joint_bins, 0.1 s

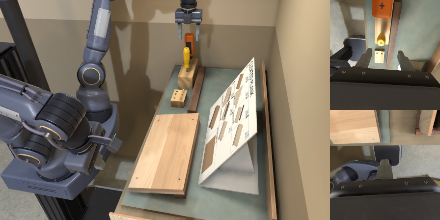R joints -3 -8 -14 105 -4 83 -11, 318 -290 261, 0 31 -95, 0 -95 -31, 0. L joints 25 14 0 71 -18 86 65, 420 477 266, 0 0 -100, 100 0 0, 64. Torso joints 523. Base. Camera 617 -713 798, -21 76 -61, 97 23 -6

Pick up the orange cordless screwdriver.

128 128 128 128 128 128 128 3 136 135 125 112 132 134 115 149 128 128 128 128
